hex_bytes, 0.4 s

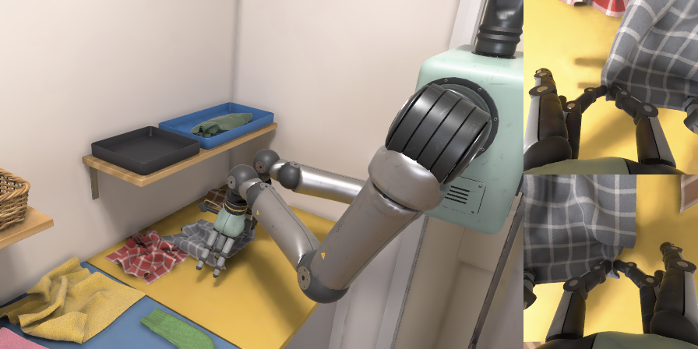R 14 690 1136, -15 98 9, 52 0 85, 0, tips 0 -7 146, 23 77 146, 0 11 147, -23 77 145. L -50 689 1009, -17 98 8, 38 -1 92, 0, tips 0 6 145, 23 -88 141, 0 -12 147, -23 -78 145. Base. Camera 1549, 3 41 91, 100 -8 0

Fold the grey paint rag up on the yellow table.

7017AE5657D58EF89EFFF8008317E78008107FB8007C27DA8008008007627795887E48CA8B0FFF8007F67F5800800800800800800800800800800800800
